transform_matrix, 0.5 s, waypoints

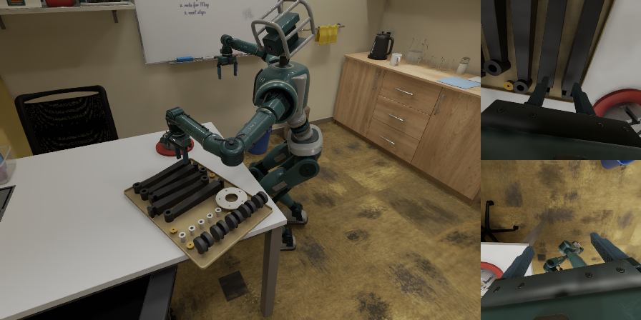R 368 -401 232, 1 0 -100, -70 -72 0, 110. L 447 342 77, 0 0 -100, 80 -60 0, 46. Base. Camera 50 1284 733, 12 -82 -56, -99 -14 -1
right matrix: 0.717 -0.697 0.007 0.368 -0.697 -0.717 -0.001 -0.401 0.006 -0.004 -1.000 0.232; gripper: 0.110
left matrix: 0.602 0.799 -0.001 0.447 0.799 -0.602 -0.002 0.342 -0.002 0.000 -1.000 0.077; gripper: 0.046
base: 0.000 0.000 0.000

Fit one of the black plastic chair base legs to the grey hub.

right matrix: 0.717 -0.697 0.009 0.368 -0.697 -0.717 -0.002 -0.401 0.008 -0.005 -1.000 0.232
base: 0.033 -0.016 0.052
